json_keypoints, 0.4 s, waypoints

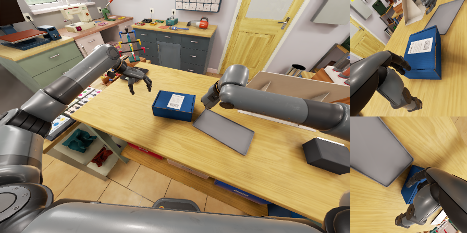R 594 -147 169, 85 -16 -51, -34 57 -75, 48, tips 17 2 124, 28 90 125, 6 44 75, -13 41 66. L 636 228 163, -1 0 -100, -45 89 1, 73, tips 17 -2 124, 28 -91 125, 6 -91 125, -17 -92 121. Base. Head 4 50. Camera 127 6 563, 64 4 -77, 7 -100 0
{"right": {"points": [492.2, -128.1, 229.3, 605.5, -166.8, 194.3, 582.4, -127.8, 143.1], "thumb": [16.6, 2.2, 123.7], "index": [27.5, 90.2, 124.9], "middle": [5.6, 43.7, 74.8], "ring": [-13.1, 40.5, 66.5]}, "left": {"points": [637.8, 228.1, 283.4, 615.7, 269.8, 163.8, 657.1, 186.9, 163.1], "thumb": [17.0, -1.8, 123.6], "index": [27.6, -90.9, 124.9], "middle": [5.6, -91.3, 124.7], "ring": [-16.6, -91.6, 121.1]}, "base": [0.0, 0.0, 0.000], "head": [0.069, 0.874]}

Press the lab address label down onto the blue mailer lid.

{"right": {"points": [495.3, -132.1, 231.2, 608.6, -171.0, 196.2, 585.6, -132.1, 145.0], "thumb": [16.8, 2.3, 123.8], "index": [27.3, 90.4, 124.9], "middle": [5.6, 43.7, 74.3], "ring": [-13.4, 40.7, 65.9]}, "left": {"points": [638.6, 230.1, 283.1, 616.6, 271.9, 163.4, 658.3, 188.9, 162.8], "thumb": [17.1, -2.4, 123.6], "index": [27.5, -90.7, 124.8], "middle": [5.6, -91.1, 124.7], "ring": [-16.7, -91.4, 121.1]}}
